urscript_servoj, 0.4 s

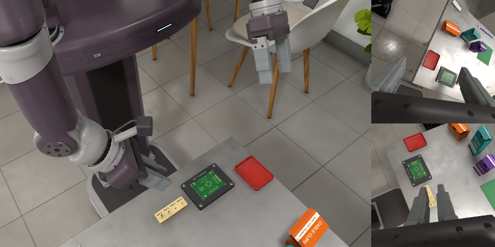R joints 11 45 9 129 109 39 -16, 403 -120 177, 28 55 -78, 95 -29 13, 18. L joints 16 -4 47 129 -40 -29 -135, 374 209 250, 56 -16 -81, 24 -91 34, 94. Torso joints 822. Camera 703 -280 737, -52 38 -76, 60 80 -1
servoj([0.1943, 0.7791, 0.1544, 2.2473, 1.8951, 0.6804, -0.2758]) # right
rq_move(206) # right
servoj([0.2860, -0.0685, 0.8241, 2.2440, -0.6920, -0.5052, -2.3629]) # left
rq_move(0) # left
set_torso([0.822])

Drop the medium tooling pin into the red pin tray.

servoj([-0.1448, 0.8746, 0.2759, 2.1635, 2.3891, 0.6679, -0.3310]) # right
servoj([0.2882, -0.0681, 0.8237, 2.2452, -0.6951, -0.5071, -2.3620]) # left
